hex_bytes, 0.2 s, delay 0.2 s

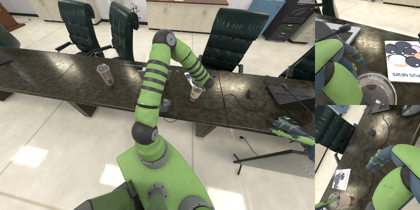R 555 470 194, -55 31 78, 82 40 42, 118, tips 15 -28 141, 23 110 144, 6 110 144. L 352 662 644, 39 88 26, 55 0 -83, 84, tips 16 28 141, 15 -110 144, 7 -34 80. Camera 1594, 0 83 56, 100 0 0

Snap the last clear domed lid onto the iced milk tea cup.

800800800800800800000800800800800800800800800800836800795800800800491800800800800800800800800800
